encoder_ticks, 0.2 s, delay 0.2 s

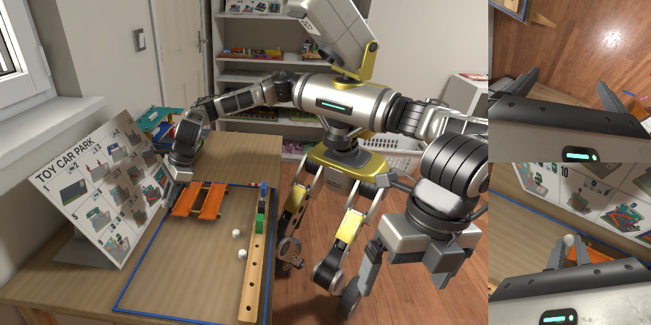R joints 67 40 -64 91 -127 90 62, 564 -238 95, 36 -12 -92, -32 -95 -1, 20. L joints 109 46 -97 66 99 -101 69, 531 348 240, 0 -1 -100, -75 66 0, 110. Torso joints 288. Base. Camera 901 355 613, -64 -57 -51, -67 74 2
2815,2505,1325,3082,603,3077,2751,20,3285,2577,943,2798,3179,898,2828,110,288,0,0,2048

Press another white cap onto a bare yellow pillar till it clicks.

2793,2703,1394,3229,667,3146,2833,0,3285,2577,943,2798,3178,899,2828,110,288,0,0,2048
